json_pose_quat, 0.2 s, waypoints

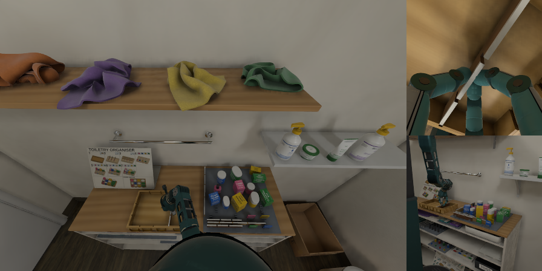R 378 237 43, 0 4 -100, 14 -99 -4, 1, tips 0 -13 152, 6 3 150, -6 3 151. Base. Head 8 44. Camera 111 11 943, 71 10 -69, 14 -99 0
{"arm": {"position": [0.378, 0.237, 0.043], "rotation": [0.019, -0.997, -0.069, -0.003], "gripper": 0.001, "thumb": [0.000, -0.013, 0.152], "index": [0.006, 0.003, 0.150], "middle": [-0.006, 0.003, 0.151]}, "base": [0.000, 0.000, 0.000], "head": [0.139, 0.767]}

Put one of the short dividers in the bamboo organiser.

{"arm": {"position": [0.378, 0.237, 0.042], "gripper": 0.015, "thumb": [0.000, -0.020, 0.150], "index": [0.013, 0.007, 0.151], "middle": [-0.012, 0.006, 0.151]}}
